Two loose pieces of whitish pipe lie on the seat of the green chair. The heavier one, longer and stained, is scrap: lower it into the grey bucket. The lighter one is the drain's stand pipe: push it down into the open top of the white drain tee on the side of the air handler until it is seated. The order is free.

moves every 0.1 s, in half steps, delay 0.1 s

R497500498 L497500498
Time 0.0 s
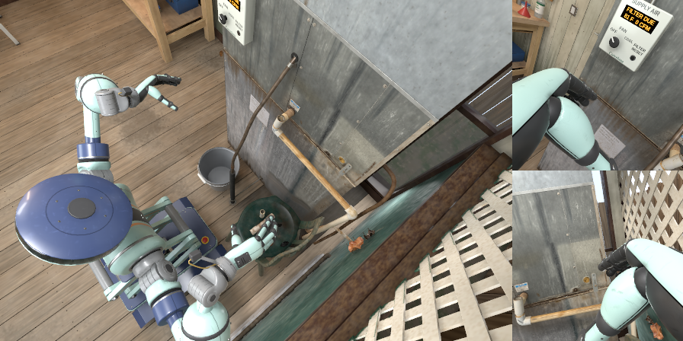C567 R512700295516559579592461511096t515488623i521606624m504606625r487607622e479737190 L444699408587550503504500400096t515512623i521394624m504394625r487393622e354724423

hold
Ri501500500r500489501
Ri502500500m501500500r500458494
Rm502500500r502437467
Rm502500500r503452448
Ri501500500r502481459
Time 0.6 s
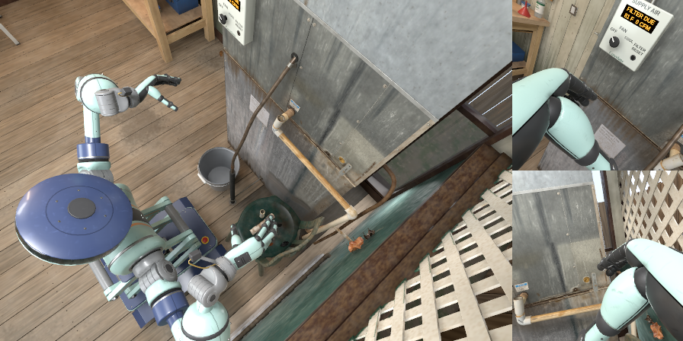C567 R512700295516559579592461511096t515488623i523605624m505606625r488560612e479737190 L444699408587550503504500400096t515512623i521394624m504394625r487393622e354724423

Rr501497481
Rr500499493
Rt500501500m500499500r500500495
R504512498507500510500
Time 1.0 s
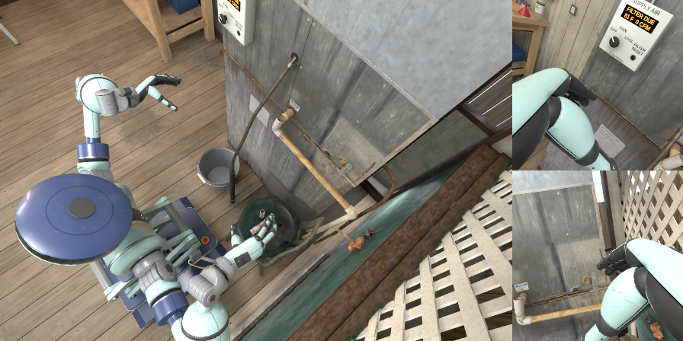C567 R512700295516559579592461511096t515488623i524605624m506606625r490539569e479737190 L444699408587550503504500400096t515512623i521394624m504394625r487393622e354724423

R512534501516500526500i500499501
R520558502524500542500t500503501i500498501m500499500 L500498497
R525572503532500552500t500502501m500497500
R525578506532502558500m500498500
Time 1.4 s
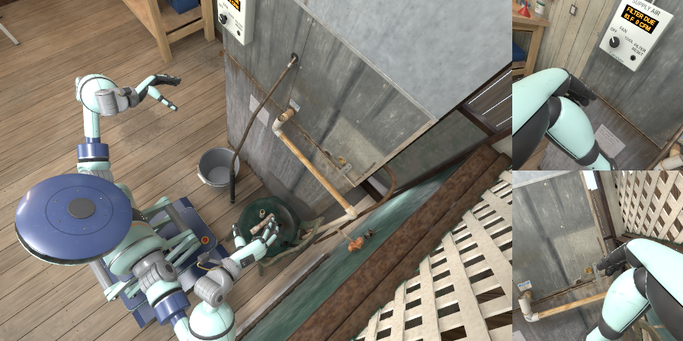C567 R515707296506552585597477507096t515490623i524604625m506605625r490540566e484744191 L444699408587550503503500400096t515512623i521394624m504394625r487393622e354724423

R524580507531504559500t500501500
R523582509530504561500t500502501m500499500
R520580510527506561500t500507502i500498501m500497501r500500499
R519580511525508562500t500501500i500499500m500498500r500500499e509576521
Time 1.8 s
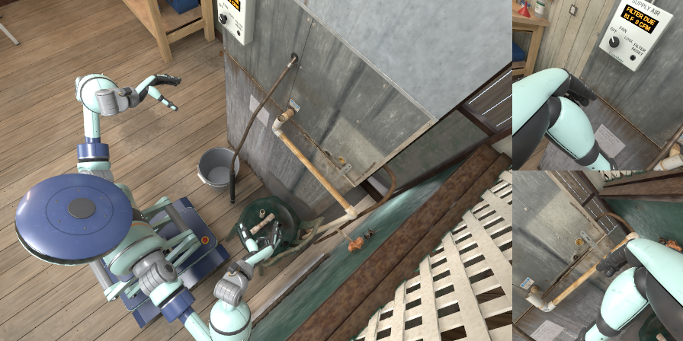C567 R520724299490528595598520505096t515492624i524603625m506603625r490540566e494768197 L444699408587550503503500400096t515512623i521394624m504394625r487393622e354724423

R517582514525510562500t500501500e498570516
R513580517523512564500t500512502i500497501m500494500r500500499e496564516
R513578517521514564500t500500499i500504499m500499500r500500501
R512576518517516562500t500499499i500501499m500498500r500500501 L498498499
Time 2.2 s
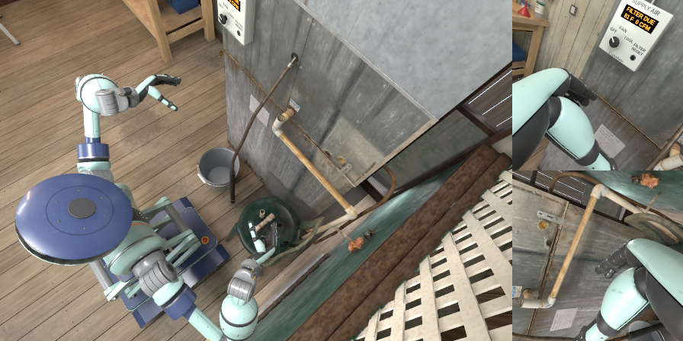C567 R524740302490504599579561506086t515497625i523598627m506600625r490540565e494787202 L444699408587550503503500400096t515512623i521394624m504394625r487393622e354724423

R509576519516518563500
R508576520513518564500t500499500i500498500m500498500
R508576520513520564500t500506501m500497500
R506574522511522564500t500518501i500494501m500492500r500500498
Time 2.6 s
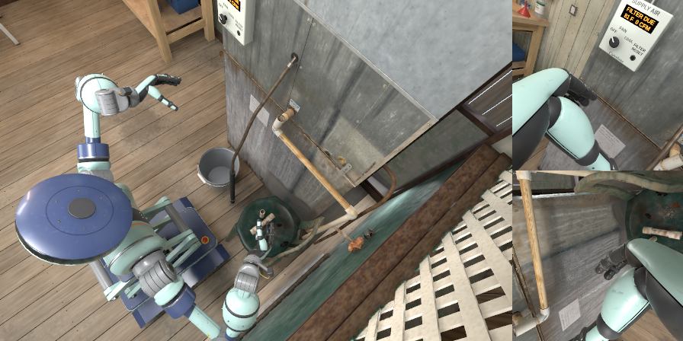C567 R527757307505489599543590508086t515496625i523599626m506598625r490540566e491798205 L444699408587550503503500400096t515512623i521394624m504394625r487393622e354724423

R504572522509524563500t500499500i500501500m500499500r501500500
R503570524507526562500t500496499i500499499m500499500r500500501
R501570526506526563500r500500501
R501568526505528562500t500500499i500498499m500499500
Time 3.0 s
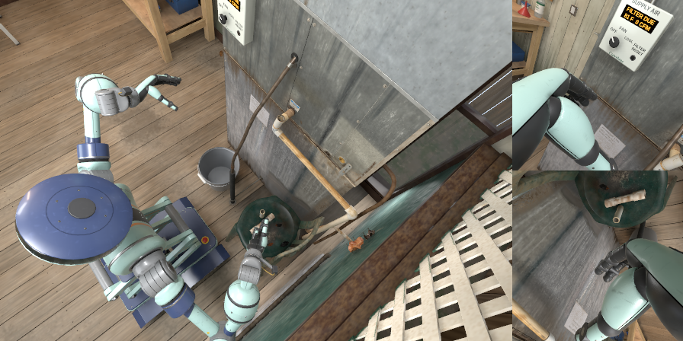C567 R529773312528489596499599512079t515501625i523597626m506594626r490540566e489803206 L444699408587550503504500400096t515512623i521394624m504394625r487393622e354724423

R501568526503530561500t500500499i500499500e515514530
R500568527503534561500t500514501i500493501m500492500r500500498e516520539
R499566529501536560500t500501500i500498500m500499500r499500500e517524544
R496566529500536559500t500500499i500497500m500499500r500500501e515528550
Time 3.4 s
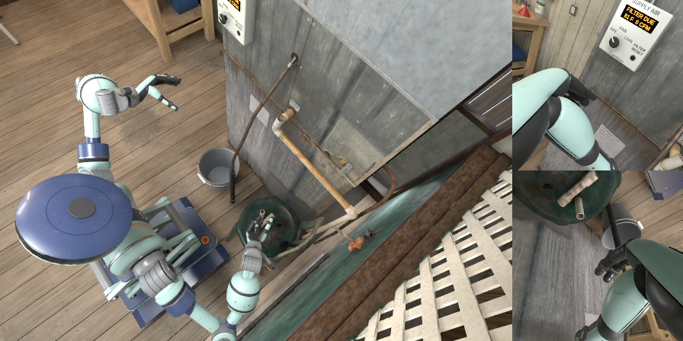C567 R531788318550504586458589520073t515504625i523593626m506591626r490540566e490806210 L444699408587550503504500400096t515512623i521394624m504394625r487393622e354724423

R496566529499538556500t500500499i500501500m500498500r500500501e514534557
R497566532499540556500t500512500i500496500m500492499r500500498
R496566534500542554500t500501501i500498500m500499500r500500499
R496566534500544554500t500498500i500497499m500501500r500500501
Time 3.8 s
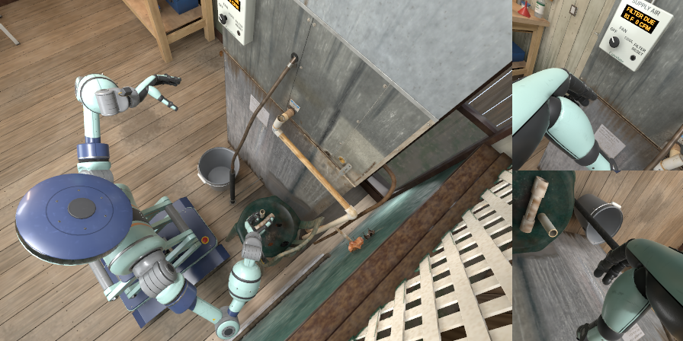C567 R531804325566529569433565536064t515509624i523590626m506586625r490540566e492813220 L444699408587550503504500400096t515512623i521394624m504394625r487393622e354724423

R496566534502544553500t500497500i500502500m500500501r500500501
R496566534501546550500i500499500m500499500
R494568535501548547500t500502500i500498500
R493570537503550547500t501513499i500491500m500494499r500500498
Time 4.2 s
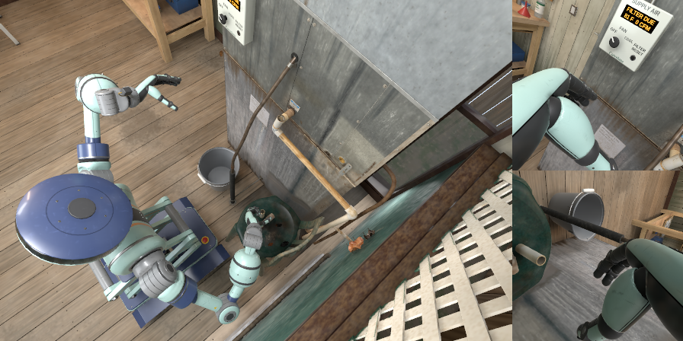C567 R531820332569556547429537560064t515508625i523589626m506586626r490540566e491822232 L444699408587550503504500400096t515512623i521394624m504394625r487393622e354724423

R492570536505552545500t500502500i500499500m500498500r501500500
R493570534507552542500t500499500i500498500m500498500r500500501e458548569
R491570533509552539500t499497500i500498500
R492560529508544533500t500499500
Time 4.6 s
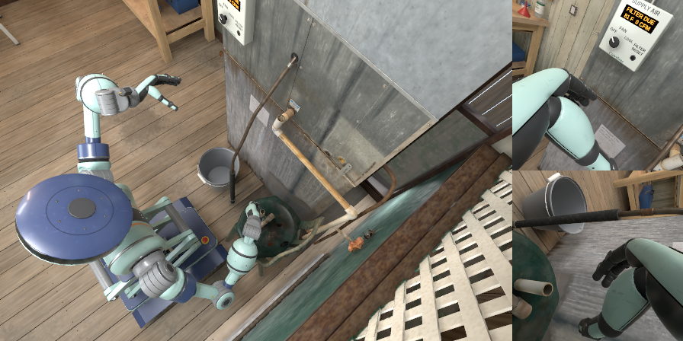C567 R529836339560577524449513585056t515513625i523585626m506583625r490540566e483832244 L444699408587550503504500400096t515512623i521394624m504394625r487393622e354724423

R494548523509536526500
R495532514506524516500
hold
R498500499500502500500
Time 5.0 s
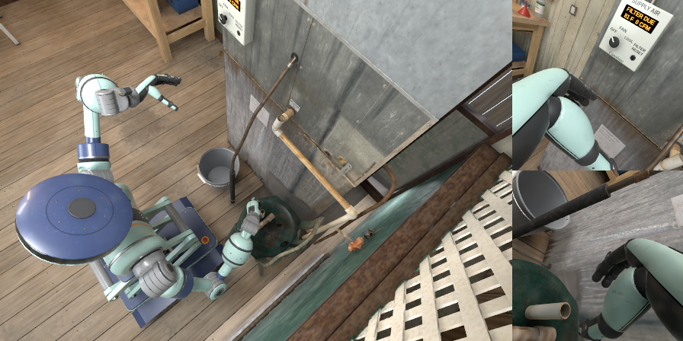C567 R528847344548587514473500596055t515512624i523582626m506582625r490540566e475838252 L444699408587550503504500400096t515512623i521394624m504394625r487393622e354724423

hold
hold
R504508501501500498500t500502500m500499500
R512526504501500496500t500507500i500497500m500497500r500500499
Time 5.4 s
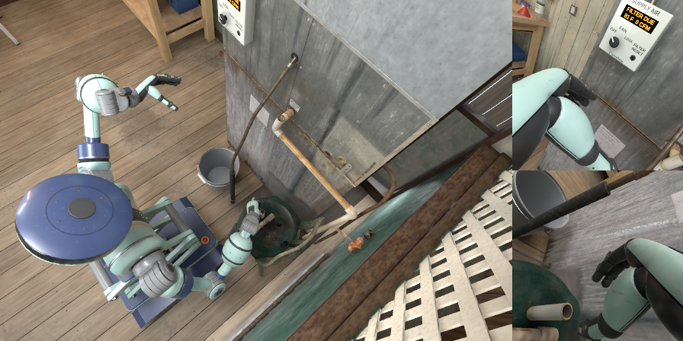C567 R528848344548587513473500596055t515512624i523582626m506582625r490540566e475839252 L444699408587550503504500400096t515512623i521394624m504394625r487393622e354724423

R518544506499500494500t500501500i500498500m500498500r501500500
R523554506497498493500t500501500r501500500
R521558505499498494500t500505499i500497499m500496499r500500499
R517558504501500496500t500501500i501498500m500498500r499500500
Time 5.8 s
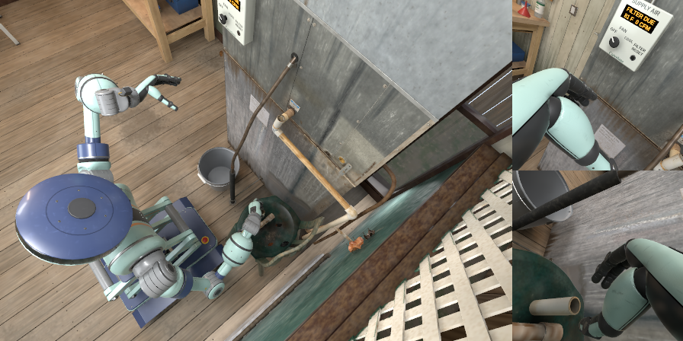C567 R532856346551585513473502596050t515515625i523580626m506580625r491540566e473839252 L444699408587550503504500400096t515512623i521394624m504394625r487393622e354724423

R510552503
R506548499500500497500t500505500i500497500m500498500r500500499
R502538497t500501500i500498500m500498500r500500501
R500530497t500502500i500498500r500500501
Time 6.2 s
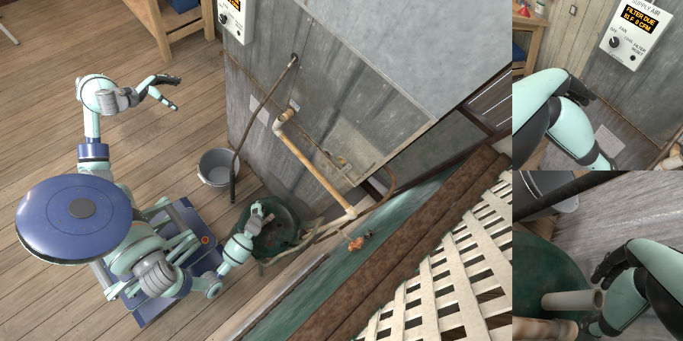C567 R535868347553584513473503596045t515518624i524577625m506578625r490540566e471841253 L444699408587550503504500400096t515512623i521394624m504394625r487393622e354724423

R498518499t500499500m500499500
R498508499t500499500
R498500499
hold
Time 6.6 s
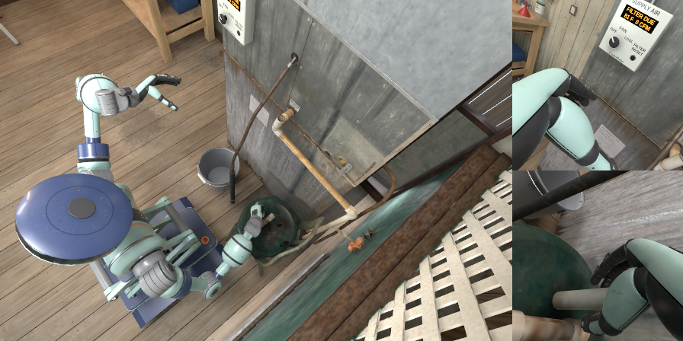C567 R535873346553584513473503596042t515519624i524575625m506576625r490540566e470841253 L444699408587550503504500400096t515512623i521394624m504394625r487393622e354724423

Rt500504500i500496500m501497500
Rt500505500i500495500m501495500
Ri500495500
Rt500504500i500495500m500495500
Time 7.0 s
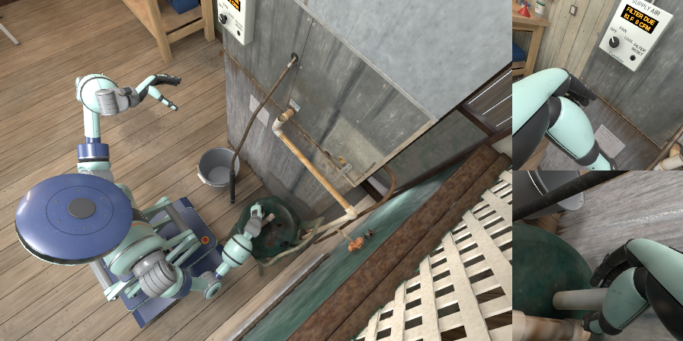C567 R535873346553584513473503596036t515521624i524572625m507573625r490540566e470841253 L444699408587550503504500400096t515512623i521394624m504394625r487393622e354724423

Rt500504500i500495500m500495500
Rt500504500i500495500m500495500
Rt500504500i500495500m500495500
Rt500504500i500495500m500495500
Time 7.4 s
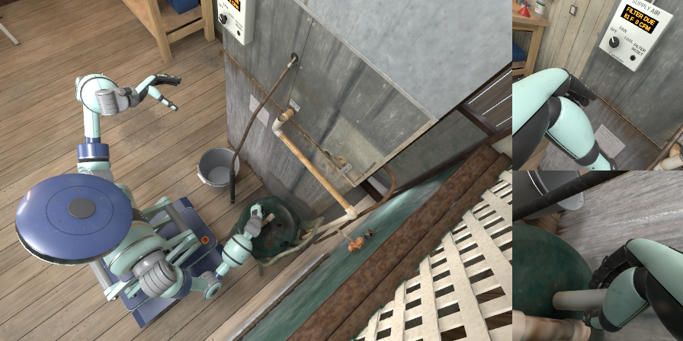C567 R535873346553584513473503596024t515526624i524565626m507566625r490540566e470841253 L444699408587550503504500400096t515512623i521394624m504394625r487393622e354724423

Rt499500500i500499500m500495500
Rt500502499i499498499m500499499
Rt501510497i499495498m499498498r500500498
Rt502517496i499493498m499496498r500500497
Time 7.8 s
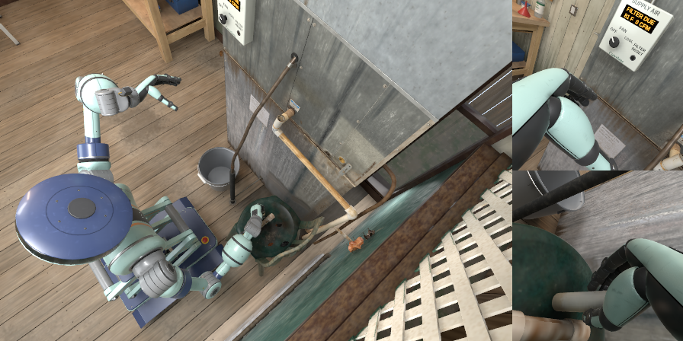C567 R535873347553584513473503596022t515526625i524563626m507563625r490540566e470841253 L444699408587550503504500400096t515512623i521394624m504394625r487393622e354724423

Rt501513497r500500497
Rm500495498r500500497
Ri499492498m500494498r500500497
Rr500500497
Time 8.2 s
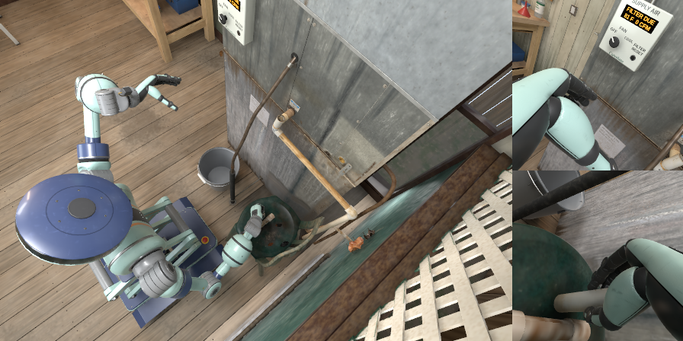C567 R535873346553584513473503596019t515529624i524563625m506564625r490540563e470841253 L444699408587550503504500400096t515512623i521394624m504394625r487393622e354724423

Rt501512497r500500497
Rr500501497
Rt501513497r500501497
R498496499t501513496
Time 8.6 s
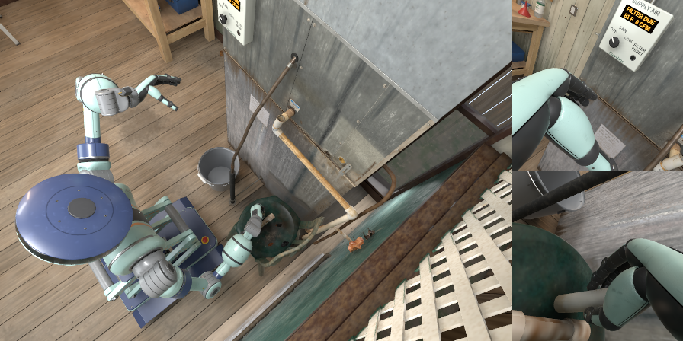C567 R535873346553584513473503596019t515529624i524563626m506563625r490541559e470841253 L444699408587550503504500400096t515512623i521394624m504394625r487393622e354724423

Rt501514496i498492497r500501498
Rm500494497
Rr500501499
Rt502515496r500501500
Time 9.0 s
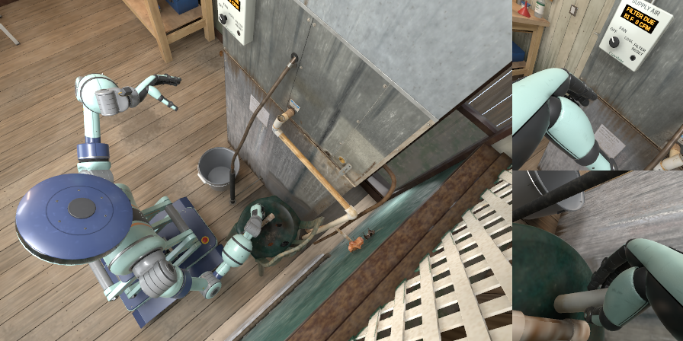C567 R535873346553584513473503596019t515529624i524563625m506563625r490542556e470841253 L444699408587550503504500400096t515512623i521394624m504394625r487393622e354724423

Ri499491498m500493498r500501500
R498492499e509488509 L497492498e509500504
R497480498t501516495i498491497e509478509 L497482498e509490504
R498468499i498491497e507468510 L498470496e509478504
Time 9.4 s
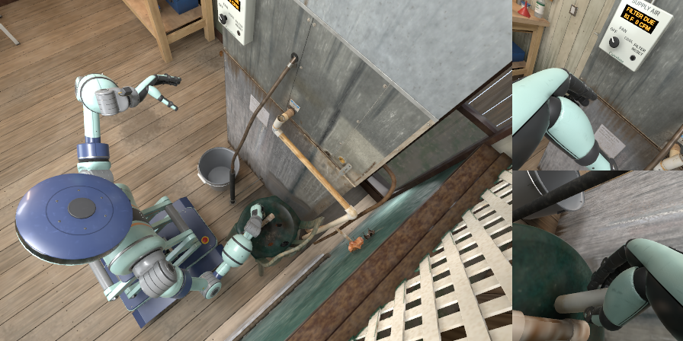C567 R535872346553584513473503596019t515529624i524562626m507563625r490543556e470841252 L444699408587550503504500400096t515512623i521394624m504394625r487393622e354724423

R498462499e506460512 L498462496e509470504
R498454499e508454513 L498452499e510462503
R498444499e509452511 L498446499e512458501
R498446499e508454513 L497448498e513460502
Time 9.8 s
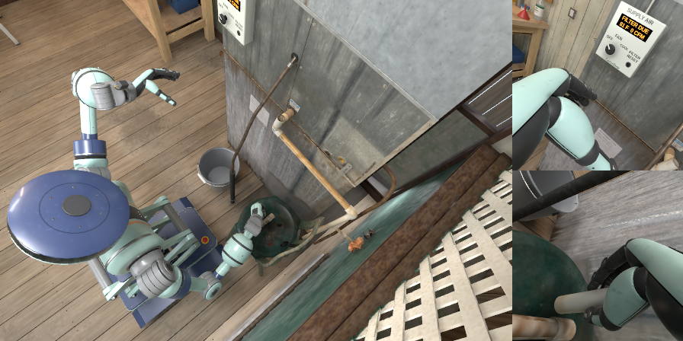C567 R535864346553584513473503596019t515529624i524562625m507563625r490543556e470833252 L444691408587550503503500400096t515512623i521394624m504394625r487393622e354716423

R498454499e508454513 L498454496e512464504
R498458499e506456512 L500458497e509466504
R498458499e508456513 L498458499e509466504
R498456499e508456513 L497456498e509466504
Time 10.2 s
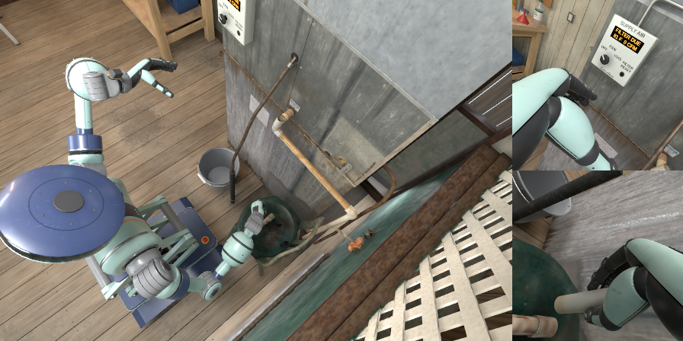C567 R535854346553584513473503596019t515529624i524562625m507563625r490543556e470824252 L445680408587550503503500400096t515512623i521394624m504394625r487393622e355706422

R498458499e508456513 L497458498e509466504
R498458499e507456515 L497458498e509468504
R498460499e507456515 L497460498e509468504
R498458499t503516495e507456515 L498460496e511466505
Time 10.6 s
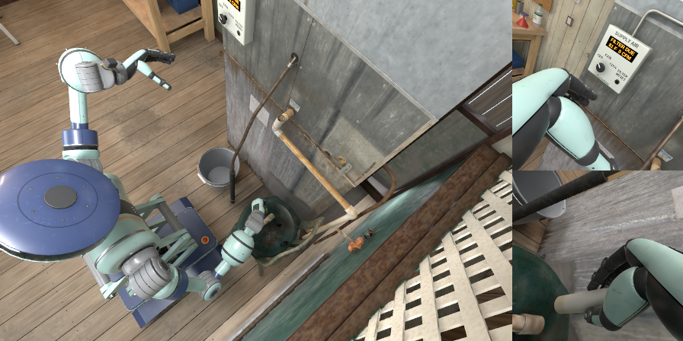C567 R535845346553584513473503596019t515529624i524562625m507563625r490543556e470815252 L444671408587550503503500400096t515512623i521394624m504394625r487393622e355697422

R497456498e508456513 L498458496e511466505
R497456498e508456513 L497456498e511466505
R498460499e508456513 L497458498e509468504
R498458499e508456516 L498458499e509466504
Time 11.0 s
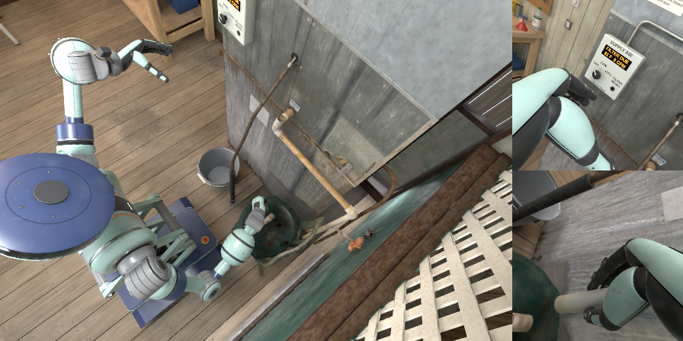C567 R535836346553584513473503596019t516529624i524562626m507563625r490543556e470806252 L444662408587550503503500400096t515512623i521394624m504394625r487393622e355688422

R498458499e508456516 L498460499e509466504
R498458499e508456516 L497458498e511468505
R498458499e510456514 L498458496e512466504
R497460498e508456516 L498460496e511468505
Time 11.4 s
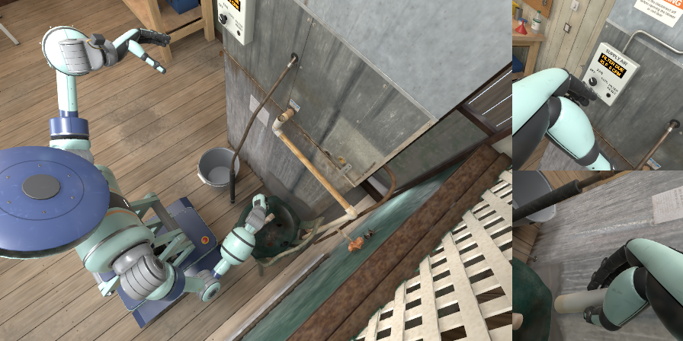C567 R535827347553584513473503596019t516529624i524562626m507563625r490543556e470797252 L444654408587550503504500400096t515512623i521394624m504394625r487393622e354680422

R498466499e507456515 L497468498e507472507
R498480499e507466515 L497480498e507482507
R497490498e508484516 L497490498
hold
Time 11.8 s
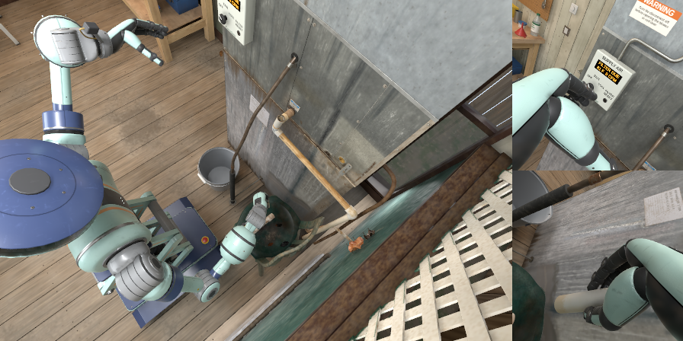C567 R535820347553584513473503596019t516529624i524562626m507563625r490543556e470789252 L444647408587550503504500400096t515512623i521394624m504394625r487393622e354672423

hold
hold
hold
R494468508503498500500
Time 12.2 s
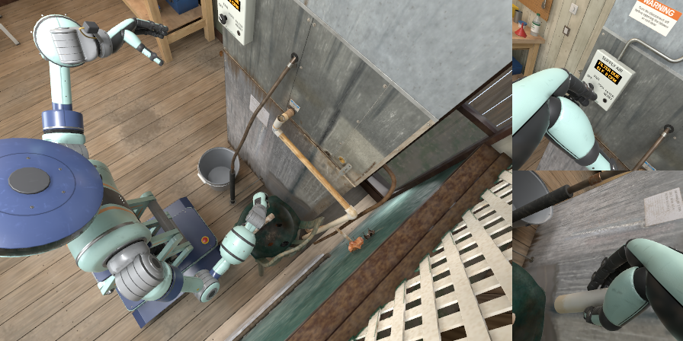C567 R535821346553584513473503596019t516529624i524562626m507563625r490543556e470789252 L444647408587550503504500400096t515512623i521394624m504394625r487393622e354672423

R489440519506496499500
R485416528507494497500t501516496m499493497
R484406533507492497500
R483400534507492497500
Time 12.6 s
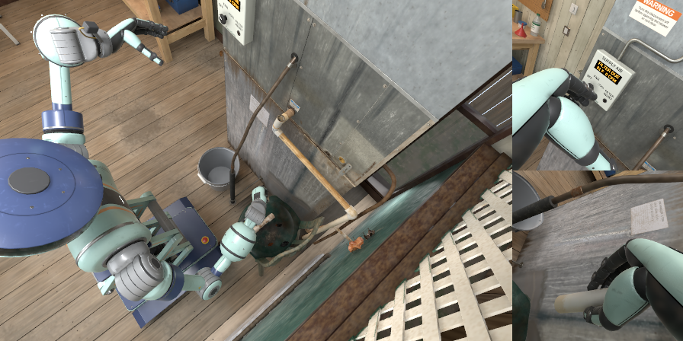C567 R533807351554582518469499595019t515529624i524562625m506563625r490543556e471788254 L444647408587550503504500400096t515512623i521394624m504394625r487393622e354672423

R482398536508492499500
R482398536510492497500
R483398534508494496500
R482400532507494497500
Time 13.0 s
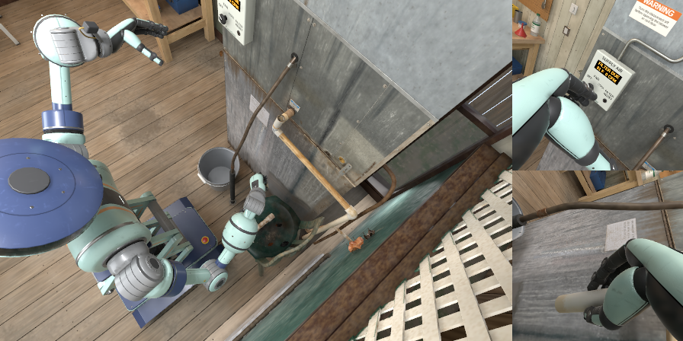C567 R529786359554580526464495593019t515529624i524562625m506563625r490543556e477785261 L444647408587550503504500400096t515512623i521394624m504394625r487393622e354672423

R483400534508492499500
R483400534510492497500
R483398534510492497500
R481400533508492499500
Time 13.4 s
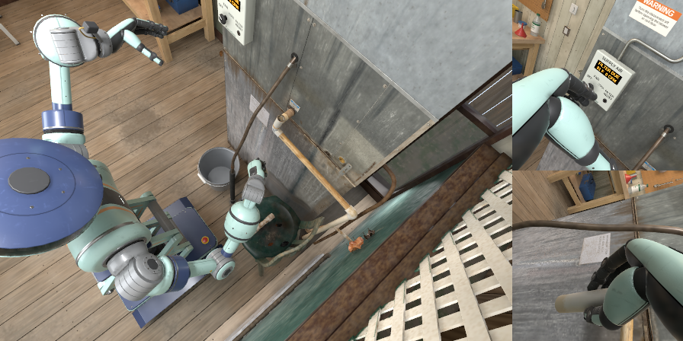C567 R526765367554577533459490591019t515529624i524562625m506563625r490543556e484779271 L444647408587550503504500400096t515512623i521394624m504394625r487393622e354672423

R481398533508492499500
R483398534508492496500
R483400534508492496500e542438545
R481400533510494497500e546430535
